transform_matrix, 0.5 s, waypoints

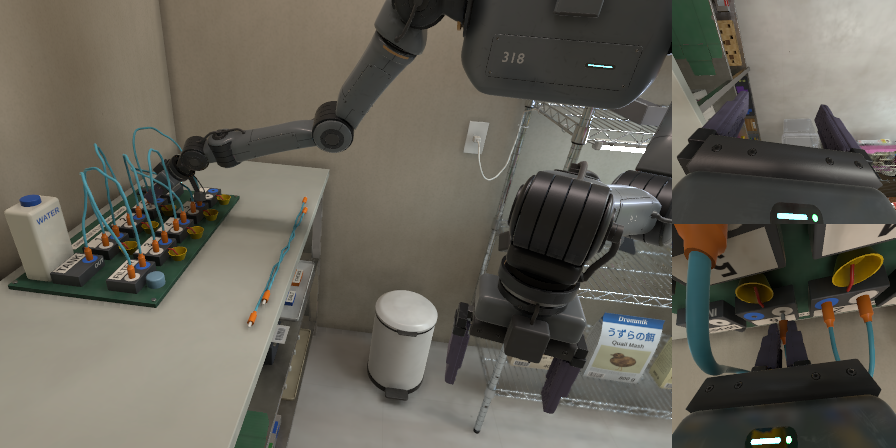R 66 -913 78, 7 -72 -69, 99 13 -4, 12. L 534 -31 226, 0 0 -100, 0 100 0, 94. Base. Camera 905 -124 590, -84 -25 -48, -32 95 6
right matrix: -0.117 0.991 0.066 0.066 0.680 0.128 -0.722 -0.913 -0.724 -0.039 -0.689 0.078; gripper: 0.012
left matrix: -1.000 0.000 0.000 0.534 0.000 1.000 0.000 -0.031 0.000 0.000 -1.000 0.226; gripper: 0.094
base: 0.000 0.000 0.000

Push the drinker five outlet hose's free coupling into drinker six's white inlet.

right matrix: -0.124 0.990 0.061 0.064 0.703 0.131 -0.699 -0.902 -0.701 -0.043 -0.712 0.050; gripper: 0.000
